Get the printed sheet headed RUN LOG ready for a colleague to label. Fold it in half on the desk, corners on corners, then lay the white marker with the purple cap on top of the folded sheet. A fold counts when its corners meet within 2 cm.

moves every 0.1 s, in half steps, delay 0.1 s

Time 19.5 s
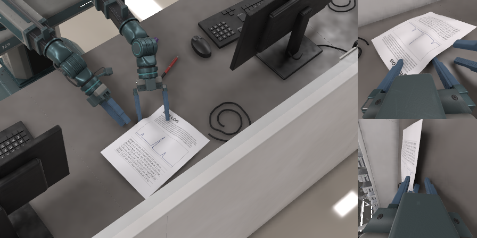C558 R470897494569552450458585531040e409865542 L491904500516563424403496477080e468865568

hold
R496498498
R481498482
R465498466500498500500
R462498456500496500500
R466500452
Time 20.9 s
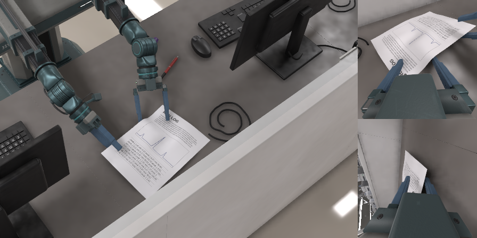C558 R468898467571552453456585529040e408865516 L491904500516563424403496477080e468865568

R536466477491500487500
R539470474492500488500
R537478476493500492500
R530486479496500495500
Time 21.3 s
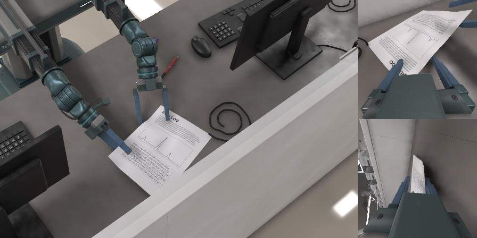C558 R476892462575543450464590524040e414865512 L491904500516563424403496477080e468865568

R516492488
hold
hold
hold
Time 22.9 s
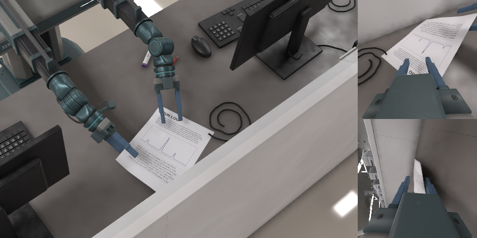C558 R479891459576542449465591523040e416865511 L507900498518556419402500478045e481865568

R501496502 L503522500514500504500
R512496495500498500500 L498512501510500502500
R521496490500494500500
R526496488499492498500 L498502501
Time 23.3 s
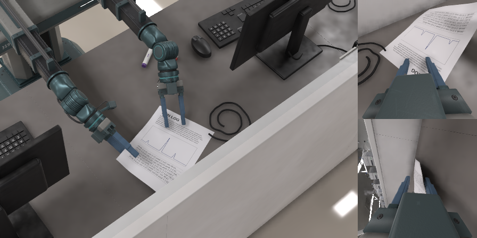C558 R481891459576541450465591522040e418864508 L509905498517564425402500478045e483864564

R526496488499492498500 L498502501501500502500
R526498488500492500500
R526498488500494500500
R525496486499494498500
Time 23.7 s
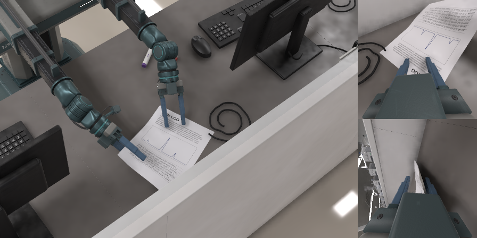C558 R487890456579541455464591520040e422864503 L509905498517564425402500478045e483864564

R525496489499492498500
R513496494
hold
hold
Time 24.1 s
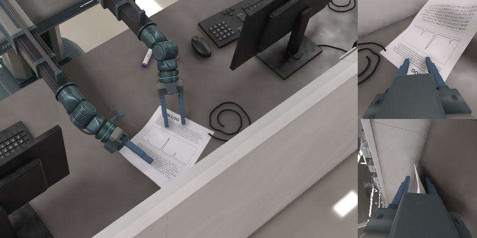C558 R491890454581540458464592518040e424865500 L509905498517564425402500478045e483865564

hold
hold
hold
R503496503488494505460
R502492506477488510500
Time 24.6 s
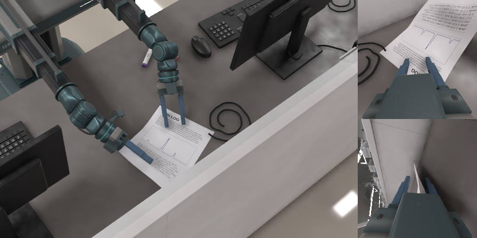C558 R491890454581540458463592517040e424865500 L509905498517564425402500478045e483865564

R504492507474488510500
R504492507472488511500
R502492506474488510500
R501492504478490508500 L500500503500500500500
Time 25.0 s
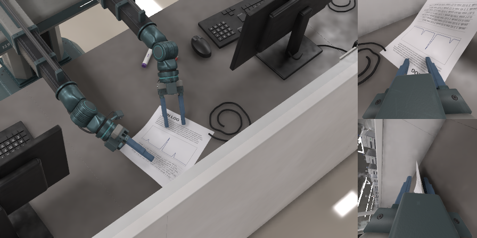C558 R492889455582538457455589494017e424865501 L509905498517564425402500478045e483865564

L504486510492500499500
R498494504494498500500 L509468516485502497500
R487482506486498499500 L514462517482510497500
R474472510477498498500 L522466513485518497485
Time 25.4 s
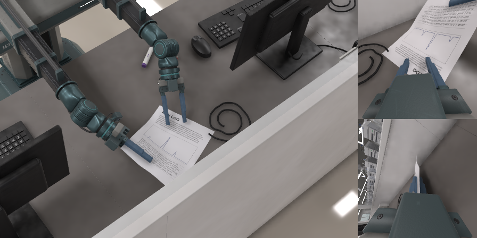C558 R491888456583536457453587484002e423865502 L510901500516557420402500480045e486865570

R468466518472502498500 L522474504487524498500
R464462523470506499500 L520480499492528499500
R464466526472510501500 L519486497494530500500
R468470528473512502500 L519490494496532498500
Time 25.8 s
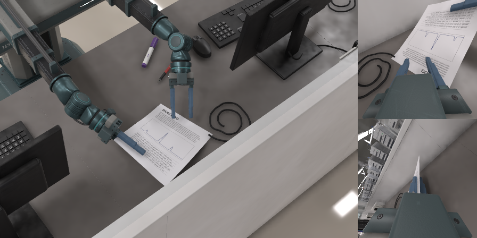C558 R484881459581526448453582467002e417865513 L515896500501550414400500499035e499865571

R475476527473512508500 L516492491497532500500
R481484524474510512500 L513494491498528501500
R487488522473506515500 L508496493498518501500
R492490518473504518500
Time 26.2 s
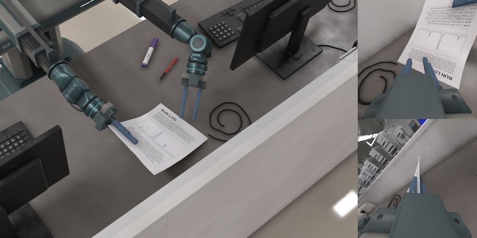C558 R480878464576520438446572457002e415865522 L518895498483549414402500519030e511865568

R497492515476502518500
R502494511477502520500
R508496512476500521500
R512494514476498521500
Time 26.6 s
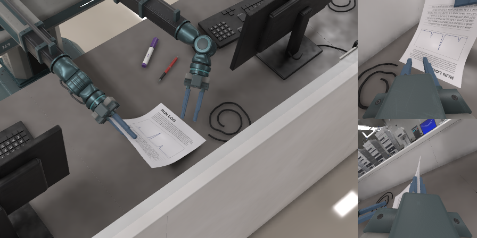C558 R479876467572519433436554446002e416865527 L519895498481549415402500522030e513865568

R512494514476498521500 L498496501
R513496515480496520500
R508498512488498510500
R501496504495500504500
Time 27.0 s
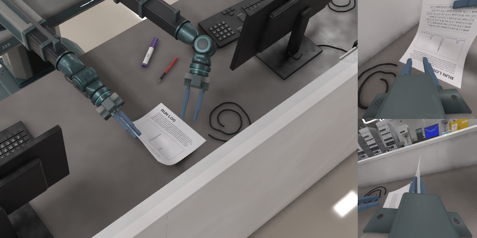C558 R482876471570518431430532436002e420865531 L519895498481549415402500522030e513865568

hold
hold
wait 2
L486510499506510498500
L475522495513520497500
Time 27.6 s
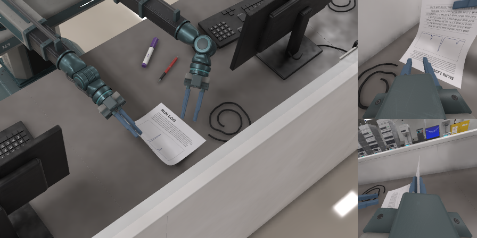C558 R483876471570518431429531436002e420865531 L519895498481549415402500522030e513865568

L479528494516518494500
L485530495518510493500
L488528495516504494500
R500498503498498501500 L495522497515500495500
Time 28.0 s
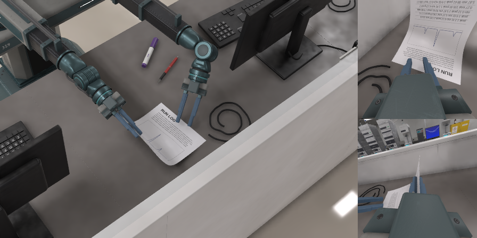C558 R483876471570518431429531436002e420865531 L514902496473560425406500534030e513865560

R508496509488494510500 L499512498509500498500
R517494517479490518500 L498502501
R523496520474490522500
R521496521473492524500
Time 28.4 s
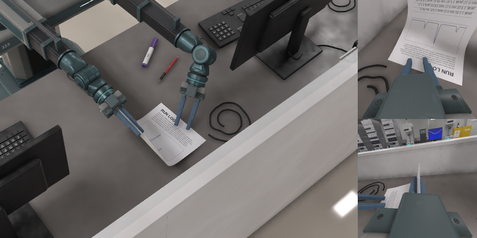C558 R485875473572517433430517430002e422864532 L514904496474564427406500534030e513864559

R521496521474492522500
R521496521474492522500
R520496520474496522500
R518494521473498524500
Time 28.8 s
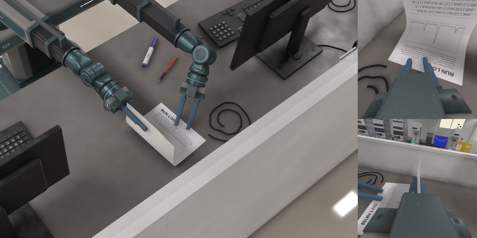C558 R490875478573517433434490426002e426865536 L514904496474564427406500534030e513865559

R518494521473500524500
R516494521473502524500
R516494521473500524500
R517494520473500524500
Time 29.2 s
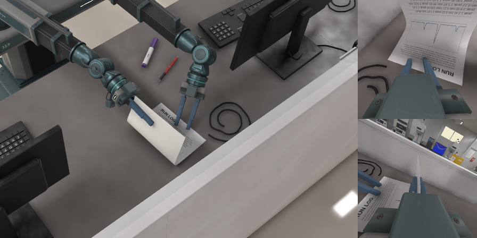C558 R494874483570516430438463431002e430865541 L514904496474564427406500534030e513865559

R519496518474500525500
R517496517476498524500
R516496515477498525500
R516500515475498527500
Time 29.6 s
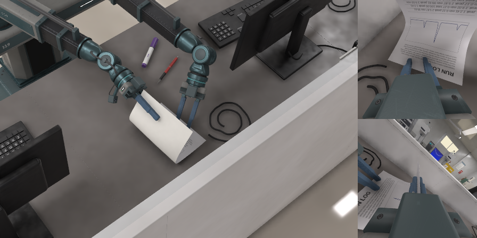C558 R498874486567515428448440439002e435865545 L514904496474564427406500534030e513865559

R520504517480496528500
R520510517481496530500
R519514515482494531500
R520516514484494530500
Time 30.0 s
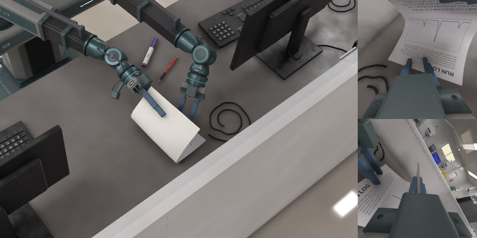C558 R502876490566518427465421450002e440865548 L514904496474564427406500534030e513865559

R519518513485494532500
R516518512488494529500
R509512508493496519500
R503504503
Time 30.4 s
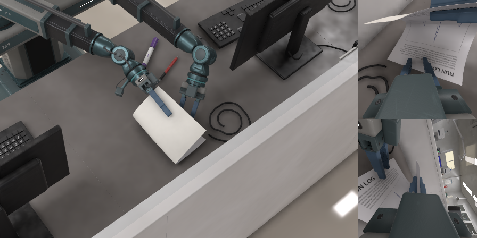C558 R506880493564524427486410458002e444865549 L514904496474564427406500534030e513865559

hold
hold
hold
hold
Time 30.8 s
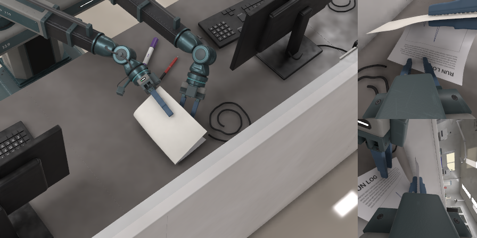C558 R507880493564525427488410458002e444865549 L514904496474564427406500534030e513865559

hold
R499496498
hold
R498496501500500500500
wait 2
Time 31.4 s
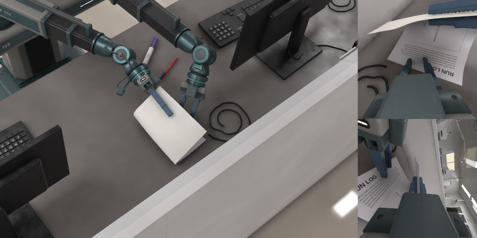C558 R506880493564525427487410458002e444865549 L514904496474564427406500534030e513865559

R500498500500500500500
hold
hold
hold
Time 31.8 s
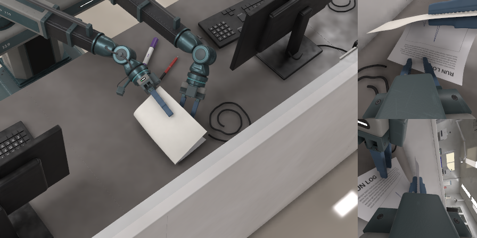C558 R507880493564525427487410458002e444865549 L514904496474564427406500534030e513865559

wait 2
R504506507497498508500
R508514512494496518500
R509520513494496521500
R509522511497496521500
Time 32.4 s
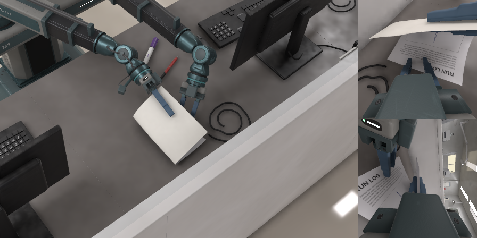C558 R508883495563529428498408461002e446865550 L514904496474564427406500534030e513865559

R508524509498496523500
R505526506500496521500
R504526505501496520500
R501526504504496517500
